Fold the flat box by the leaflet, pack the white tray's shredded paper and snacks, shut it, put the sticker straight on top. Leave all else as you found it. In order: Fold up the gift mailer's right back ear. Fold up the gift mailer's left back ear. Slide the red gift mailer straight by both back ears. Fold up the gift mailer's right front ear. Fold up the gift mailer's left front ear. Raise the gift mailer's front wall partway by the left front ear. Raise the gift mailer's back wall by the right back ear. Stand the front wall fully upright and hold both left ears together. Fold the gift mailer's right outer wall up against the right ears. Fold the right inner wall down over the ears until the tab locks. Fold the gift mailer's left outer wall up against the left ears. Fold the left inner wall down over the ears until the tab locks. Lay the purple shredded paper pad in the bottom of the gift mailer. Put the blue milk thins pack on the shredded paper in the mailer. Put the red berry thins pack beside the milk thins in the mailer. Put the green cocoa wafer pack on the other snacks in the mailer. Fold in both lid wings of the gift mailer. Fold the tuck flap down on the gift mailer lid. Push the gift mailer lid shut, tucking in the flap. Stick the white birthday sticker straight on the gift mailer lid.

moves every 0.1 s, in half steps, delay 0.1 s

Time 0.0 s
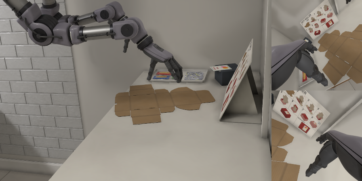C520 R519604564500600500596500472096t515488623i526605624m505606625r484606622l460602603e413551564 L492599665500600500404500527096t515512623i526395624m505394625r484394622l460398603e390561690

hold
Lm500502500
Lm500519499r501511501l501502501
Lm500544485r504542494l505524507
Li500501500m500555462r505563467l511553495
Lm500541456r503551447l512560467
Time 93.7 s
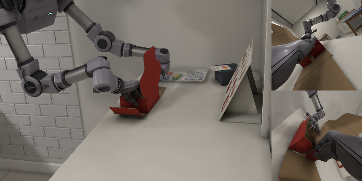C520 R490637589538591516548466580000t514540624i521551626m505545563r488543555l472540551e388608589 L500651639479581445536559572029t553396575i530356597m505347602r480356597l455376584e451591691

Li499507507l501504504
Li499507507
R497502499 Lt498499500i499506506
Lt497499499
R497502499 Ll501503504
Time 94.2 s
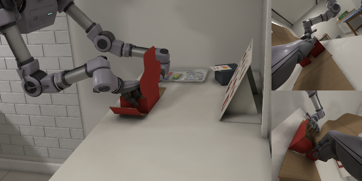C520 R490637589538591516549466580000t514540624i521551626m505545563r488543555l472540551e388608589 L500651639479581445536559572027t553396575i530359599m505347602r480356597l456378585e451591691

L488520501i499505505
Lt499500500i499504505
Lt500499500
Lt501500500i499504505
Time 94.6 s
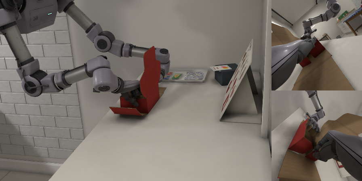C520 R490637589538591516549466581000t514539624i521550626m505545563r488543555l472540551e388608590 L500651639479581445536559572027t553395574i530359599m505347602r480356597l456377584e451591691

Lt498499500i499505506
Lt498500500i499505506
Rt502507498i499492497
R496502501t501502499i500498499 Lt497499500
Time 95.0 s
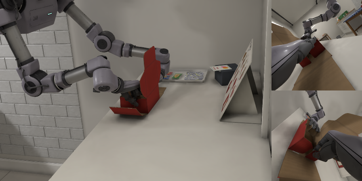C520 R490637589538591516549466581000t514539624i521550626m505545563r488543555l472540551e388608589 L500651639479581445536559572028t553395574i530356596m505347602r480356597l456378585e451591692

Rt500499500i500501500 Lt496499500i499506507l501504505
hold
R497502499i500502501
Rt501500500 Lt497499501i499507507
Rt501497499i501506500 Ll501504504
Rt501493499i501514500m500499504r500498504l500499503 Li499506506
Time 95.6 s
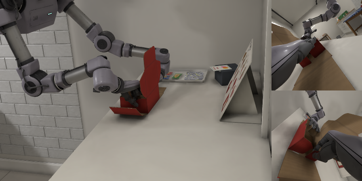C520 R490637589538591516548466581000t514536625i521552626m505545563r488543555l472540551e388608589 L500651639479581444536559572027t552395575i530359599m505347602r480356597l456378585e451591692

Rt501489499i501513499m500499506r500497506l501498505 Lt499500500i499504505l501504505
Rt500489500i501512500m500500506r500498507l501498506 Lt500501500
Rm500500506r500499506l500499505 Lt501501499i499504505
Rt500497500m500500505r500500504l500500504 Lt499500499i499504505
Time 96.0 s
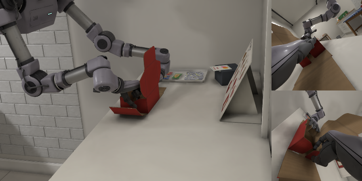C520 R490637589538591516548466581016t515525624i522567626m505544570r489540563l473538557e388608589 L500651639479581444536559572028t553396575i530357598m505347602r480356597l456377585e451591692

Rt500501501m500499504r500500503 Lt501500499i499504505l501505505
R496502498l500500501 Lt503501500i499504504
R497502495m500500501 Lt502500500i499506507
R496500493m500500501 Li499507507
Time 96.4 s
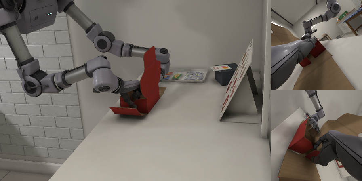C520 R490637589538591516548466581015t515525625i522568626m505543573r489540566l473538559e388608589 L500651638479581444536559572029t554396574i530356596m505347602r480356597l456379586e451591692

R496496493
R495490496 Lt498499500
R493476497 Lt497499500i499505505
R487446494502498499500 Li499505505
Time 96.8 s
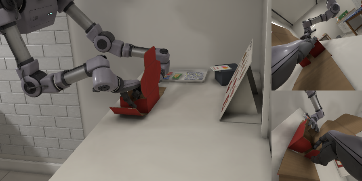C520 R490634588538591516548466581015t515526625i522568626m505543574r489540566l473538559e388608588 L500651639480581445536559572027t554396574i530359599m505347602r480356597l456378585e451591692

R478428481504494499500 Lt496499500
R467442454513486501500 Lt498500500
R461464430520478501500 Li499503504
R456478416524476501500 Lt499500501i499503504
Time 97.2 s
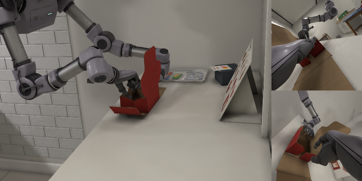C520 R485622582537590524542461582015t515526625i522568626m505543574r489540566l473538559e386608578 L500651639480581445536559573027t553396574i530360599m505347602r480356597l456378585e451591691

R454488413528476498500 Lt500500501i499503504
R454506408528480496500 Li499503504
R460520414526488495500 Lt498499500i499503504
R472534444519494497500 Li499503504l501504505
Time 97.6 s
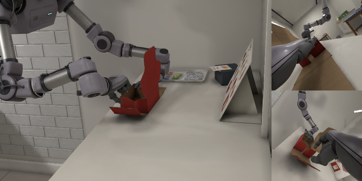C520 R476621564533583546529445578015t515526625i522568626m505543574r489540566l473538559e380599549 L500651639479581445536559572028t553396575i530357597m505347602r480356597l456379586e451591692

R486536478512496497500 Lt497499500
R493524497 Ll501503504
Lt498500500i499504505
hold
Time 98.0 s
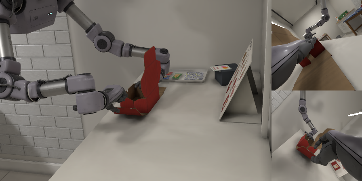C520 R473626559534578553525438575015t515526625i522568626m505543574r489540566l473538559e380596544 L500651639480581444536559572029t552395575i530356596m505347602r480356597l456378585e451591692

R496502501501500502500 Lt497499499
Lt499499499
Li499505506
R497500499 Li499505506l501505505
Lt499500500
R499508506 Li499506506
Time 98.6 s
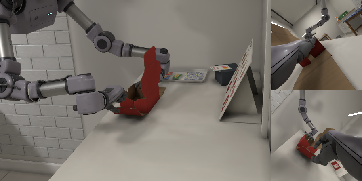C520 R473626559533578553526438574015t515526625i522568626m505543574r489540566l473538559e380596544 L500651639480581444536559572028t552395574i530355595m505347602r480356597l456378586e451591692

R501520516 Li499506507l501504505
R504526524 Lt500500501i499506507l501504505
R504526524 Li499505506l501504505
R503518515 Lt499500501i499506506
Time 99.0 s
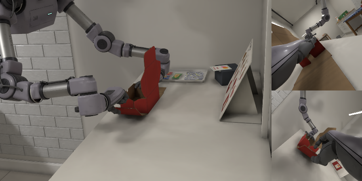C520 R474629562533578553526438574015t515526625i522568626m505543574r489540566l473538559e381597547 L500651639480581444536559572028t553395574i530357597m505347602r480356597l456378586e451591692

Li499506506l501504504
Lt498499500i499505505l501504504
R496500501 Lt497499500i499504505
Rt500502500i500499500 Lt498499499l501503504
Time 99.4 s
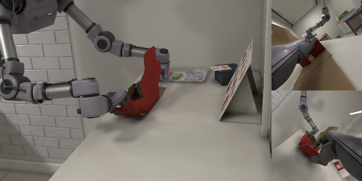C520 R475632564533578553526438574015t515526625i522568626m505543574r489540566l473538559e382598549 L500651639480581445536559572027t552395575i530359599m505347602r480356597l456379586e451591692

Rt500506500i499495500 Lt500500499i499504505l501504504
Rt500507500i499494500 Lt499500499i499504505l501503504
Rt500506500i499494500 Lt497499500i499505505
Rt500506500i499494500
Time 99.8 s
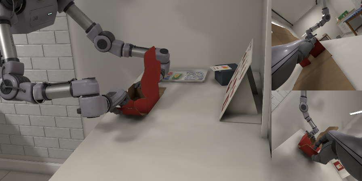C520 R475632564533578553526438574007t515531625i522563626m505543574r489540566l473538559e382599549 L500651639479581444536559572028t552395574i530356596m505347602r480356597l456378586e451591692

Rt500506500i499494500 Lt498499500
Rt500506500i499494500 Lt497499500i499504505
Rt500506499i499493499 Li499504505l501504505
Rt500506499i499493499 Li499504504
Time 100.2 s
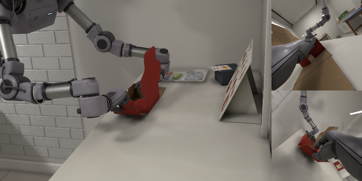C520 R475632564533578553526438574000t515538625i521556626m505543574r489540566l473538559e382599549 L500651639480581444536559572027t552395574i530357597m505347602r480356597l456377585e451591692

Rt500505498i499495498 Lt498500501i499504505
Rt501509497i499491497m500500497r500500498l500500498 Li499503504l501505506
Rt502513496i499488495r500500497 Li499503504
Rm500500497l500500497
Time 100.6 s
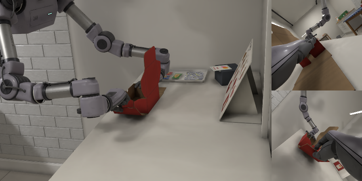C520 R475632564533578553526438574000t515540624i521553626m505543573r489540565l473538558e382599549 L500651639480581444536559572028t551395575i530356596m505347602r480356597l455377584e451591692

Rm500500497r500500497 Li499504505
Ri499488495m500500497r500500497l500500498 Li499504505
Rm500500497l500500498 Lt498499499i499504505l501505506
R494502499m500500497r500500497l500500498 Li499504504l501506505
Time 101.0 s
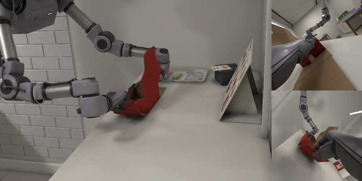C520 R475632564533578553526438574000t515541625i521553626m505543569r489540561l473538555e382599549 L500651639480580444536559572029t551395575i530355595m505347602r480356597l456377585e451591692

Li499504505l502506506
Rm500500497r500501497l500501498 Lt498499500i499504505l501505505
Li499506506l501505504
Li498508508
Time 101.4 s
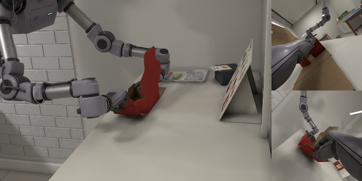C520 R475632564533578553526438574000t515541625i521553626m505543566r488541558l473538553e382599549 L500651639479581444536559572029t551395574i531354594m505347602r480356597l456379586e451591692

Rm500501498r500501499l500501498 Lt500501500l501504504
R497502502497500502500 Lt501501500i499506506l501502503
R498502508491500504500 Li499506506
R500504514486500504500
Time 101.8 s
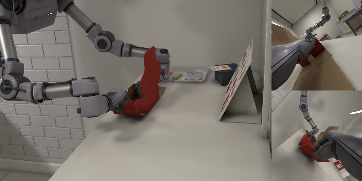C520 R475632564533579552526440575000t515541625i521553626m505544563r488542556l472539551e382599549 L500651639479581445536559572027t552395574i530359599m505347602r480356597l456380586e451591692

R502506518486500504500 Li499504505
R503508522486498504500
R503508527484498506500
R506506530480500506500 Li499504505l501503504
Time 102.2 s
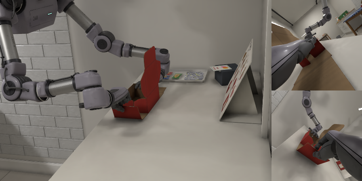C520 R476633568530585543528449581000t515541625i521553626m505544563r488542556l472540551e382601553 L500651639479581445536559572027t552395574i530358598m505347602r480356597l456380587e451591692

R507504532472500509500 Li499504504
R509502535469500511500 Li499503504l501503504
R509504535466500513500 Li499503504l501502503
R508510538466500513500 Li499503504
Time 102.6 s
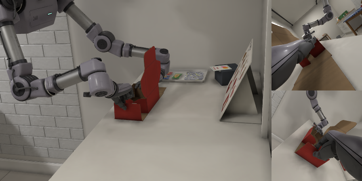C520 R478633574524594526531468589000t515542624i521553626m505544563r488542556l472540551e386604564 L500651639480581444536559572028t552395574i530357597m505347602r480356597l456378586e451591692

R509514539463500513500 Li499504505l501502503
R509520539463500513500 Li499504505l501503504
R509526539464500514500 Li499505505
R507524532473498511500 Li499505506
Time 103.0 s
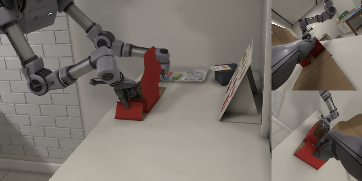C520 R481635581515599499533495594000t515542624i521556626m505544563r488542556l472540551e395606585 L500651639480581444536559572029t552395574i530356596m505347602r480356597l455376584e451591692

R501518516487498506500t502510497m500501499r500501499l500501500 Li499505506
Li499504505l501505506
Li499505506
Li499505506
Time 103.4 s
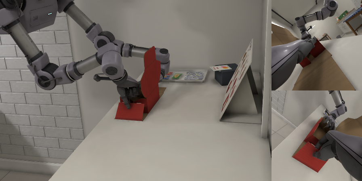C520 R482637583511599490533506594000t514540625i521556627m505545562r488543556l472540551e400604596 L500651639480581444536559572029t552395574i530356596m505347602r480356597l455377584e451591692

Li499505506
R494496499504498499500 Li499505506l501505506
R496474498511498498500 Li499505506
R497454499514498496500 Lt500500501i499506507
R498444504516498494500t503514495 Li499506507
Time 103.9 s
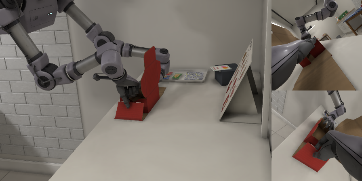C520 R481634583512599492533504594000t514539625i521554626m505545562r488543555l472540551e400604594 L500651638480580444536559572029t552395574i530356596m505347602r480356597l455377584e451591692

R499448510517500496500 Lt499500500
R502456513517500496500 Li499506506l501505506
R501472512514498496500 Li499506506
R499488506 Li499505505l502506506
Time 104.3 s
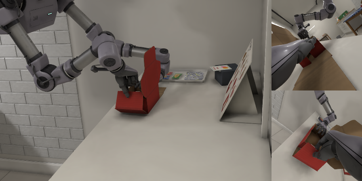C520 R482623584516599501533493594000t514540625i521553626m505545562r488543555l472540551e401604590 L500651638480580444536559572028t552396575i530357597m505347602r480356597l455377584e451591692

Lt501500500l502507507
R497502502 Li499503503
Li499504504l501504503
Rt501506498i499494498 Lt499499500i499503503l501503503
